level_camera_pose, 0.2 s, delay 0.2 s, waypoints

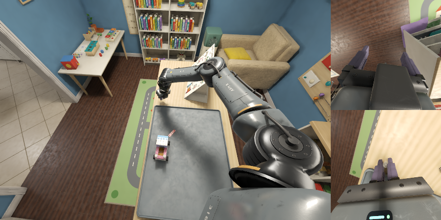R -27 771 604, -12 97 22, 88 0 48, 14. L -390 729 -542, 0 100 0, 58 0 82, 94. Base. Head -55 58. Camera 827, 0 84 53, 100 0 0
R493693401488597522588500548014 L403682115500600500558500582094 B500500500 E500500

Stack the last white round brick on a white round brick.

R491671373484597518574500567000 L403682114 E502500
